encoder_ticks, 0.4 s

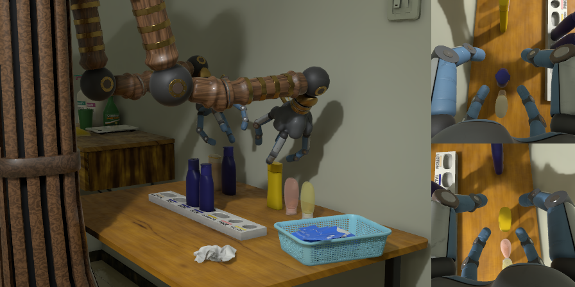R joints -30 12 34 85 34 -99 43, 603 -30 190, -6 65 -76, 74 -48 -47, 85, tips 0 -52 179, 52 0 179, 0 52 179, -52 1 179. L joints -3 1 22 100 39 -103 47, 561 213 212, 13 -61 -78, -58 -68 44, 94, tips 0 57 179, 57 0 179, 0 -57 179, -57 0 179. Torso joints 573. Camera -340 -1623 495, 42 90 -15, 91 -42 -1
1701,2184,2430,3020,2439,917,2535,85,0,-52,179,52,0,179,0,52,179,-52,1,179,2010,2064,2297,3189,2494,873,2582,94,0,57,179,57,0,179,0,-57,179,-57,0,179,573

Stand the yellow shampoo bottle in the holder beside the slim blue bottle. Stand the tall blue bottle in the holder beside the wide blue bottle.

1693,2193,2439,3009,2433,923,2529,85,0,-52,179,52,0,179,0,52,179,-52,0,179,2014,2070,2301,3179,2497,871,2574,94,0,57,179,57,0,179,0,-57,178,-56,0,179,573
